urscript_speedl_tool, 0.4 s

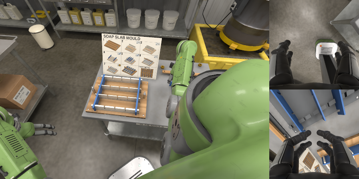R 252 651 515, -1 100 -1, -55 -1 -83, 14, tips 19 -15 146, 18 15 146, -18 15 146, -18 -15 146. L -468 641 153, 0 100 0, 84 0 55, 126, tips 18 74 147, 18 -74 147, -18 -74 147, -18 74 147. Base. Head -33 55. Camera 769, 0 82 57, 100 0 0

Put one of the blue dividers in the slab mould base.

speedl(in_tool([0.117, -0.123, 0.002, 0.01, 0.00, -0.71]), a=5) # right
rq_move(227) # right
set_thumb([0.000, 0.000, 0.000]) # right
set_index([0.000, 0.000, 0.000]) # right
set_middle([0.000, 0.000, 0.000]) # right
set_ring([0.000, 0.000, 0.000]) # right
speedl(in_tool([0.000, 0.001, 0.000, 0.00, 0.00, 0.00]), a=5) # left
rq_move(0) # left
set_thumb([0.000, 0.000, 0.000]) # left
set_index([0.000, 0.000, 0.000]) # left
set_middle([0.000, 0.000, 0.000]) # left
set_ring([0.000, 0.000, 0.000]) # left
set_base([0.000, 0.000, 0.000])
set_head([0.00, 0.00])
